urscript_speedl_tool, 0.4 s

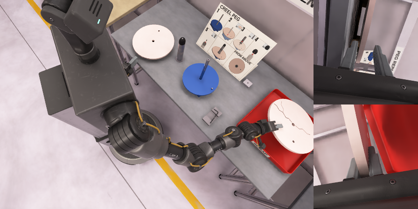R 612 932 208, 94 30 17, -29 96 -4, 12. L -182 1048 720, 61 0 79, 0 -100 0, 30. Base. Camera 1086, -3 94 34, 100 3 0

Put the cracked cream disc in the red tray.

speedl(in_tool([-0.002, 0.046, 0.013, -0.01, 0.01, -0.02]), a=5) # right
rq_move(255) # right
speedl(in_tool([0.000, 0.000, 0.000, 0.00, 0.00, 0.00]), a=5) # left
rq_move(184) # left
set_base([0.000, 0.000, 0.000])
